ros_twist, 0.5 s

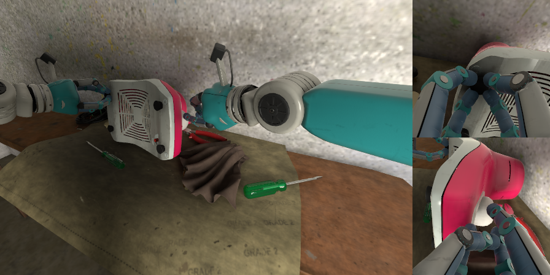R 503 239 155, 35 87 -35, 57 -49 -66, 0, tips 0 18 108, 18 0 130, 0 27 132, -18 0 130. L 507 510 140, 95 -22 -22, 11 -41 90, 12, tips 0 12 122, 15 0 122, 0 -13 122, -12 0 122. Head 26 31. Camera 158 39 327, 77 37 -52, 44 -90 0

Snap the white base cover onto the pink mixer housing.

right_twist: {linear: {x: -0.001, y: 0.007, z: 0.000}, angular: {x: 0.00, y: 0.00, z: 0.00}}
right_gripper: {position: 0.000}
right_thumb: {thumb_x: 0.000, thumb_y: 0.000, thumb_z: 0.000}
right_index: {index_x: 0.000, index_y: 0.000, index_z: 0.000}
right_middle: {middle_x: 0.000, middle_y: 0.000, middle_z: 0.000}
right_ring: {ring_x: 0.000, ring_y: 0.000, ring_z: 0.000}
left_twist: {linear: {x: 0.000, y: 0.003, z: 0.000}, angular: {x: 0.00, y: 0.00, z: 0.00}}
left_gripper: {position: 0.000}
left_thumb: {thumb_x: 0.000, thumb_y: 0.030, thumb_z: 0.032}
left_index: {index_x: 0.037, index_y: 0.002, index_z: 0.049}
left_middle: {middle_x: 0.000, middle_y: -0.036, middle_z: 0.049}
left_ring: {ring_x: -0.035, ring_y: 0.002, ring_z: 0.049}
head: {pan: 0.00, tilt: 0.00}
